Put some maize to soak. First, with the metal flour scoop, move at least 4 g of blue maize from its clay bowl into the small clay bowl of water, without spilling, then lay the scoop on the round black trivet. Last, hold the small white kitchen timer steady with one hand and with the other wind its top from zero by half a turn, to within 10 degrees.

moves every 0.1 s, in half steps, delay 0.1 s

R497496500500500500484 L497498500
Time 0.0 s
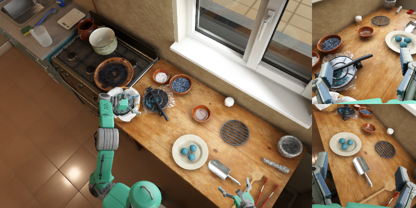C561 R560810304477552582596499527116e584821185 L440825424590543508515487402116e414764347

R502506507498496499500
R512520517497490498500
R521546529494484498500
R527570534491478498500
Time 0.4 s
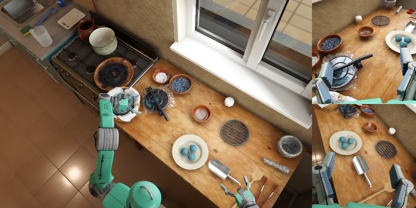C561 R562813306474553581595499532100e585820186 L440825424590543508515487402116e414764347

R528588532490474497500
R527592531489472494500
R524594528490472493500
R519596527490472493500
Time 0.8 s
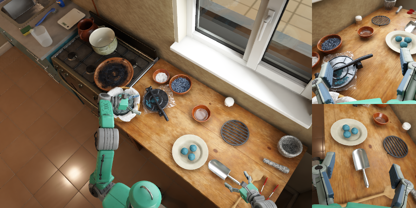C561 R569835314459560568586499552100e588821194 L441825424590543508515487402116e414764347

R516598525490472493500
R513598525490472493500
R508596526490474493500
R501594526493474492500
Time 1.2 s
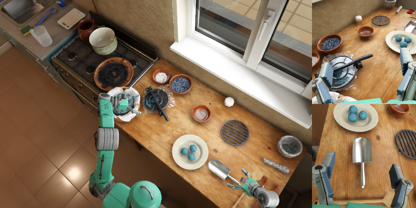C561 R572853319450566556575500566100e591821202 L441825424590543508515487402116e414764347

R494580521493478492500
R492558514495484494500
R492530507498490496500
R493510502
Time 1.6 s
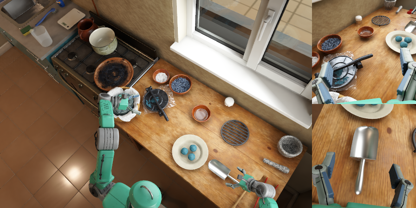C561 R572869323446570546565500576100e593822213 L441825424590543508515487402116e414764347

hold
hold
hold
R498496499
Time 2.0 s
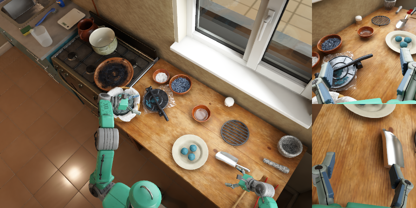C561 R572870323445570546564500577100e593823214 L441825424590543508515487402116e414764347

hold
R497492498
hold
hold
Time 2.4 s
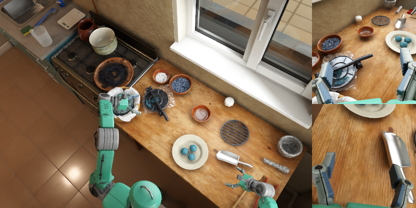C561 R572869323446570546564500577100e593823214 L441825424590543508515487402116e414764347

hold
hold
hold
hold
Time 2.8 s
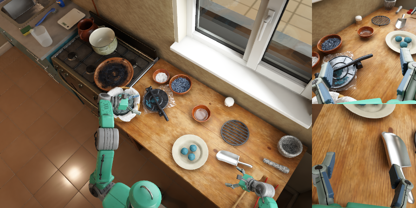C561 R572869323446570546564500577100e593823214 L441825424590543508515487402116e414764347

R506486512500496500500
R519476525500490500500
R537476546498484499500
R550484563498480499500
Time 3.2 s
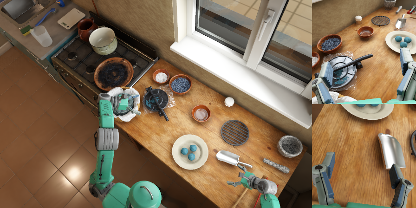C561 R575867326443570543560500580100e593822218 L440825424590543508515487402116e414764347

R554494574500478500500
R551506575500478500500
R534528564501480498500e486538613
R514544551501482498500e485548592
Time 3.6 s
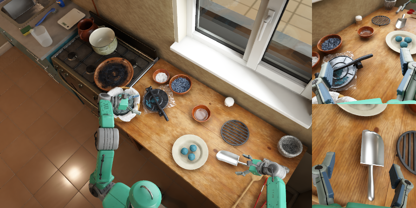C561 R586867341437571533547501588100e592822240 L441825424590543508515487402116e414764347

R490550533
R471542521
R462536514
R463532512
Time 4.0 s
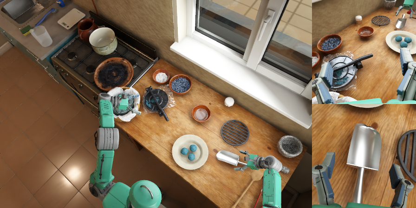C561 R583878348436571529541500591100e590830252 L440825424590543508515487402116e414764347

R471526511500500500500
R480518507
R488506503
hold
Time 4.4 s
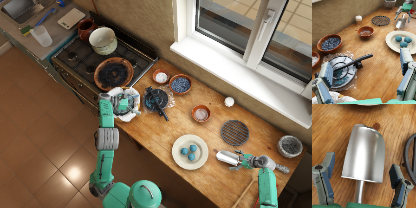C561 R578883350435571529541500591100e590832253 L440825424590543508515487402116e414764347

hold
R498496499500500500460
R498496499500500500460
R498496499500500500460
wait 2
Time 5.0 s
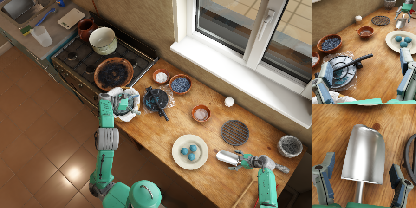C561 R579882350435571529541500591099e590832253 L440825424590543508515487402116e414764347

R497498498500500500460
R497498498500500500460
R497498498500500500490
R498498499500500500490
R498498499500500500490
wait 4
R497494498 L497494498
R497484498e498488506 L497484498e502490504
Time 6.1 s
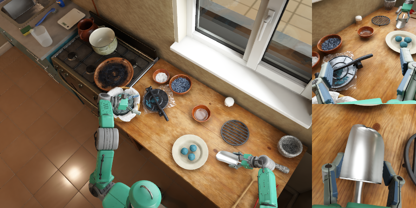C561 R578882350435571529541500591071e590832253 L440825424590543508515487402116e414764347

R498470499e498474506 L498470499e504476505
R498454499e497460508 L498456499e502462507
R498444499e497456508 L497448498e500458503
R498440499e498454506 L497444498e499458502
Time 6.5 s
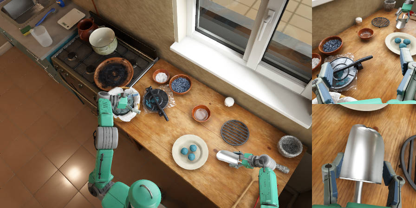C561 R578876350435570529541500591071e590824253 L440819424590543508515487402116e414756346

R497448498e498458506 L497450498e500460503
R497454498e498460506 L498456499e502462507
R498456499e498462509 L498458499e502462507
R498454499e498462509 L498456499e502462507
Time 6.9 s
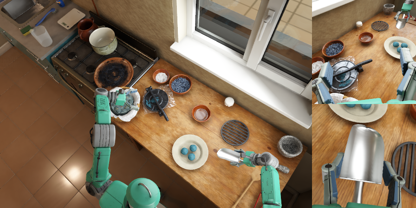C561 R578867350435570529541500591071e590817253 L440810424590543508515487402116e414750346

R497454500e498462509 L497456498e502462507
R497452498e497460508 L497454498e501460506
R498452499e497460508 L497454498e501460506
R498452499e497460508 L498454499e502460507
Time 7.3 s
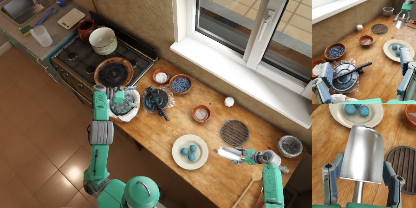C561 R578857350435570529541500591071e590806253 L440800424590543508515487402116e414738346

R497454498e498460509 L498454499e504460508
R497458498e498460509 L498460499e503460510
R497468498e498466509 L497470498e504466511
R498482499 L496484499e504484511
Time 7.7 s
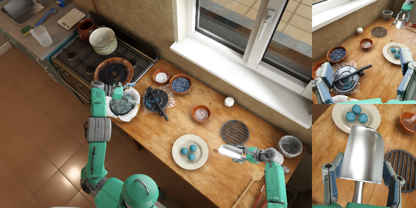C561 R579849350435570529541500591071e590799253 L441792424590543508515487402116e414731346

hold
hold
hold
hold
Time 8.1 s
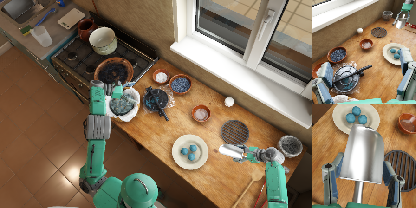C561 R579848350435570529541500591071e590797253 L440791424590543508515487402116e414729347

R494488501499506494500
R494482505497512488500 L497496498
R491472511493518480500
R490468513491524475500
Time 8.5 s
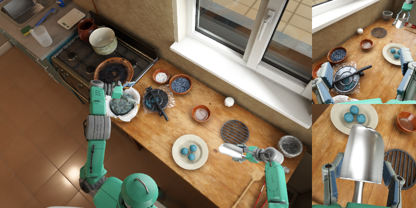C561 R578846351441574531546499589071e590792252 L440790424590543508515487402116e414729347

R489466517489526474500
R488468519488526473500
R487468520487526475500
R485470519485528476500
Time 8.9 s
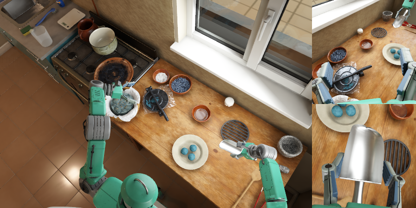C561 R577841355459585534560497580071e588783252 L440790424590543508515487402116e414729347

R485470519484528475500
R484472521483526477500
R485472523481526478500
R485476523480528480500
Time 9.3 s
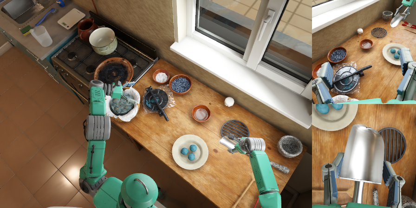C561 R574836359481594530573493568071e581770259 L440790424590543508515487402116e414729347

R485476523480528480500
R484478521479526481500
R487484517483520487500
R489488511489512491500
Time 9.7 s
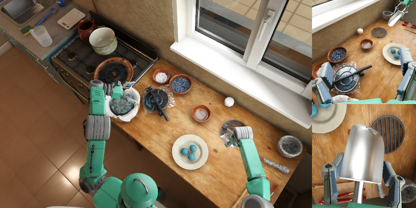C561 R571832364499599517584491553071e569763271 L440790424590543508515487402116e414729347

R496494502496506495500
hold
R501496496500500500500
hold
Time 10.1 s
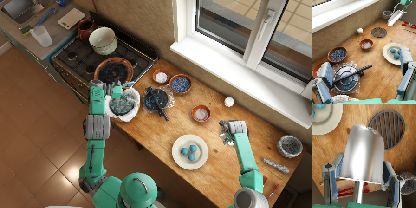C561 R570831366505599512587490549071e565761275 L440790424590543508515487402116e414729347

hold
hold
hold
R499498494
R500498493
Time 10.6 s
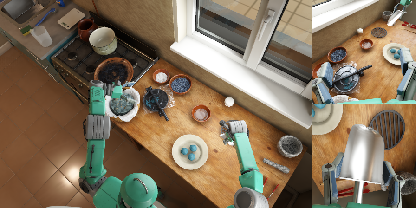C561 R570831366504599512587490549071e565762275 L440790424590543508515487402116e414729347

hold
hold
hold
B502502501
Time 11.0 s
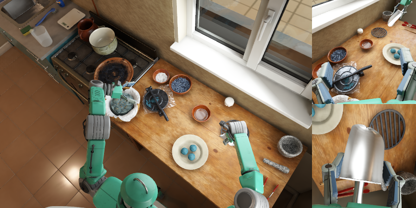C561 R570831366504599512587490549071e565761275 L440790424590543508515487402116e414729347

B508507505
B516515511
B525524517
B533532522
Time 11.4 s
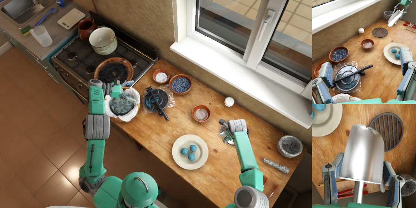C561 R569831373503599513586490551071e564762286 L437789428589544510517487402116e411729354

B540538526
B545543529
B548546532
B549547534
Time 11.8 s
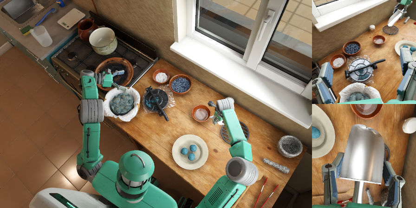C561 R554831407503599512581490557071e556761322 L419790452588543517525487404116e398729376

B548546533
B547545532
B545542530
B540538527
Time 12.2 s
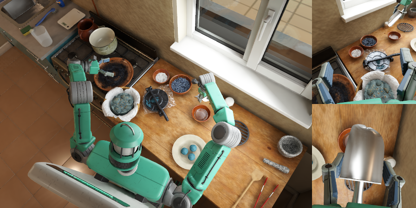C561 R537831440502599512576491564071e549761350 L399790474587543524533486407116e388729393

B533532523
B526525518
B518517512
B509508506
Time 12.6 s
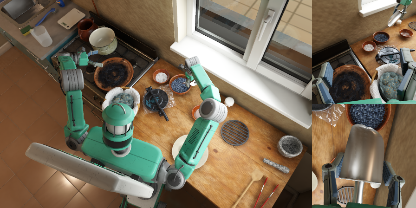C561 R521831467502599512572491569071e540761376 L380791491585543530539486409116e376729408

hold
hold
hold
hold
